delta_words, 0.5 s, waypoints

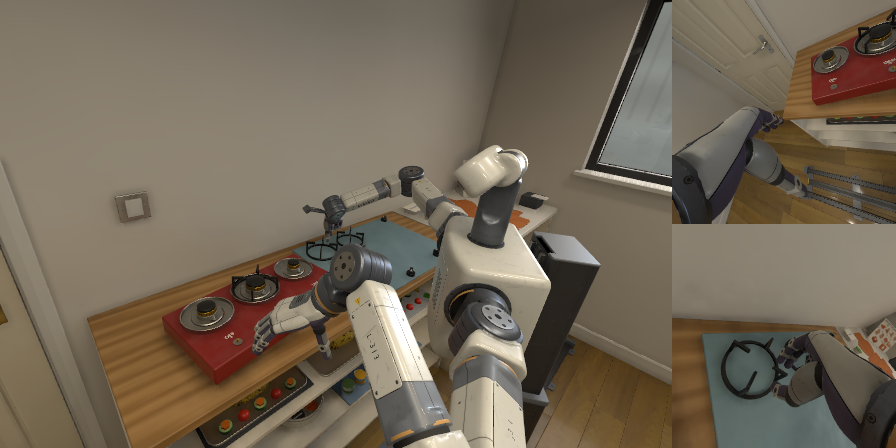R 7 639 1242, -1 99 11, 3 -11 99, 30, tips 15 25 124, 24 69 125, 6 69 125, -10 40 66, -21 39 60. L -45 462 450, 0 100 0, 98 0 -22, 96, tips 15 12 123, 21 -106 124, 4 -106 125, -13 -107 122, -28 -104 102. Base. Camera 754, 3 42 91, 100 -6 0

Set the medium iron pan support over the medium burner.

R right 20 down 26 away 37 cw 1 tipright 1 close 1t500500500i500501500m500501500r500500500l500500500 L right 0 B500500500
